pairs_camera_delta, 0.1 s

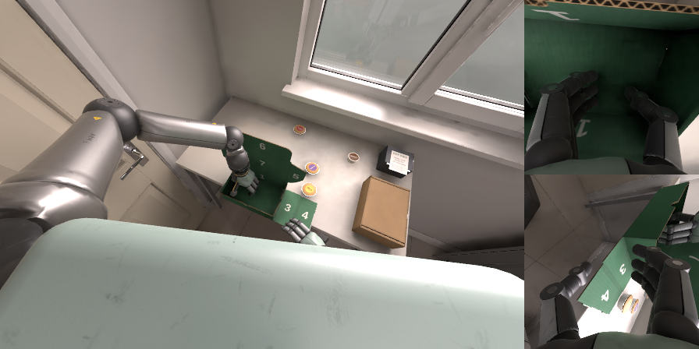R 118 226 689, -50 -20 84, -42 -79 -44, 59, tips 0 -39 145, 23 38 147, 0 38 147, -23 38 146. L -73 56 796, 5 48 88, -91 -35 24, 41, tips 0 29 145, 23 -29 146, 0 -29 147, -23 -28 147. Base. Head 7 61. Camera 754, 0 -48 -88

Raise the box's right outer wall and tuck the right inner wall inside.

R: position x=+0 y=+0 z=+0 grip=+1 thumb thumb_x=+0 thumb_y=+0 thumb_z=+0 index index_x=+0 index_y=+0 index_z=+0 middle middle_x=+0 middle_y=+0 middle_z=+0 ring ring_x=+0 ring_y=+0 ring_z=+0 | L: position x=-1 y=+5 z=+9 rotation rx=+0.1 ry=+0.1 rz=+0.0 grip=-1 thumb thumb_x=+0 thumb_y=+0 thumb_z=+0 index index_x=+0 index_y=+0 index_z=+0 middle middle_x=+0 middle_y=+0 middle_z=+0 ring ring_x=+0 ring_y=+0 ring_z=+0 | base forward=+0 left=+0 turn_left=+0.0
